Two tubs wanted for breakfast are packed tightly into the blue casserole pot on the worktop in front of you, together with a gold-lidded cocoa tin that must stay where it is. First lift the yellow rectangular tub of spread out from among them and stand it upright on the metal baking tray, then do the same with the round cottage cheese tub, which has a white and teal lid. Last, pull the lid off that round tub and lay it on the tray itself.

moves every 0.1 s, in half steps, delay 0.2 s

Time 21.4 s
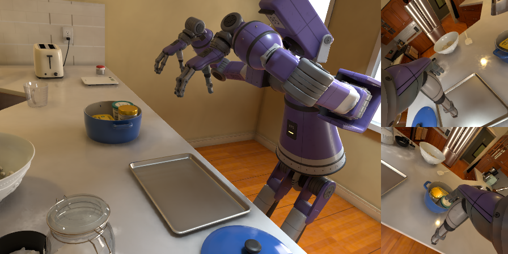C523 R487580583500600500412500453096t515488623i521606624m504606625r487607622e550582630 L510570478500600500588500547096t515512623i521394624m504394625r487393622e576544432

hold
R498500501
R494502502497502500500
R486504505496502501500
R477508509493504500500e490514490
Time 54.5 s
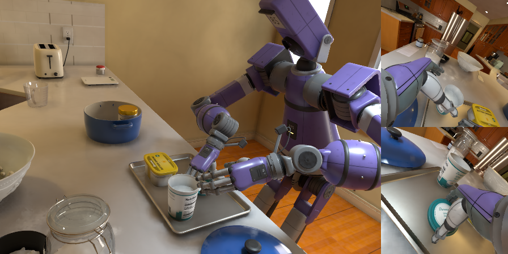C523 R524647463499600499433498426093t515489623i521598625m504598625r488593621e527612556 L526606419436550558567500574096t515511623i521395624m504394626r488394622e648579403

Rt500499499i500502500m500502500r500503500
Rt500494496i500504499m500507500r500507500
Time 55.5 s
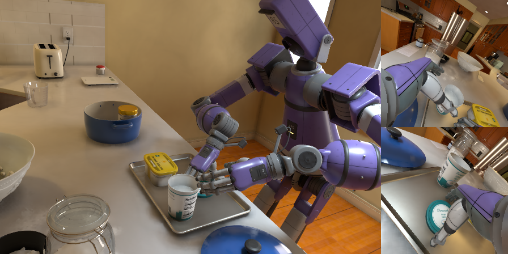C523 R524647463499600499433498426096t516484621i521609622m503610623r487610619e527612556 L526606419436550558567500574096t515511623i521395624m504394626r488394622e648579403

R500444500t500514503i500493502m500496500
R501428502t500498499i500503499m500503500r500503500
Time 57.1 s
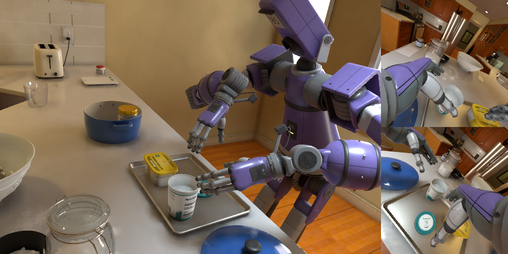C523 R526610468499600499433498426096t515484621i521609622m504610623r487610620e519596550 L526606419436550558567500574096t515511623i521395624m504394626r488394622e648579403

hold
hold
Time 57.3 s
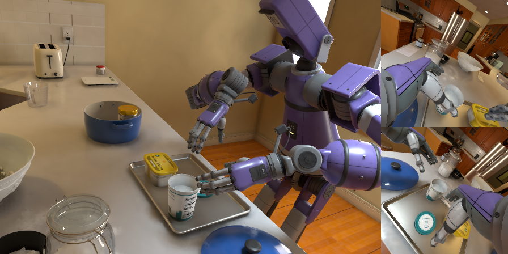C523 R526610468499600499433498426096t515484621i521609622m504610623r487610620e519596550 L526606419436550558567500574096t515511623i521395624m504394626r488394622e648579403

hold
hold
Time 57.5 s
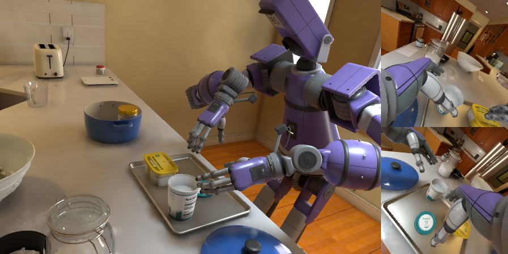C523 R526610468499600499433498426096t515484621i521609622m504610623r487610620e519596550 L526606419436550558567500574096t515511623i521395624m504394626r488394622e648579403

done
